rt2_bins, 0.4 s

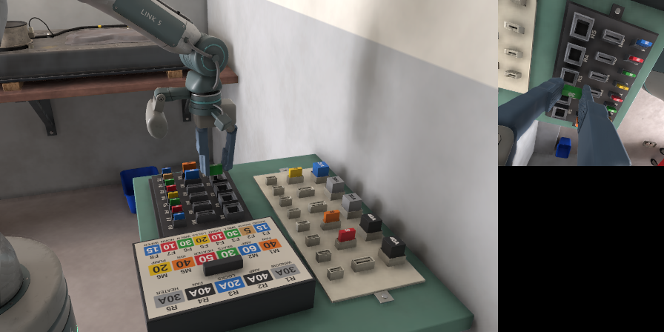R 454 216 888, 0 -1 -100, -98 -18 0, 30. Base. Camera 450 -644 1336, 10 88 -46, 99 -11 0

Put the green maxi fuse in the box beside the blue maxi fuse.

0 99 129 122 128 128 128 255 128 128 128
